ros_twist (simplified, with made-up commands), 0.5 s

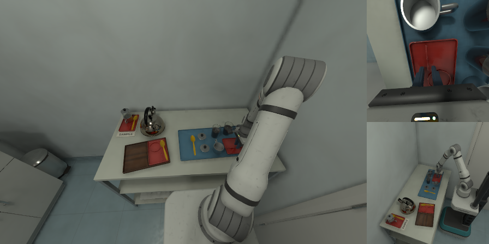R 431 -234 883, 0 0 -100, 100 4 0, 18. Base. Camera 4 145 1571, 69 -4 -72, -6 -100 0

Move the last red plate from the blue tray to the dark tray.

twist: {linear: {x: -0.001, y: 0.001, z: -0.038}, angular: {x: 0.00, y: 0.00, z: 0.00}}
gripper: {position: 0.018}
cmd_vel: {linear: {x: 0.000, y: 0.000}, angular: {z: 0.000}}
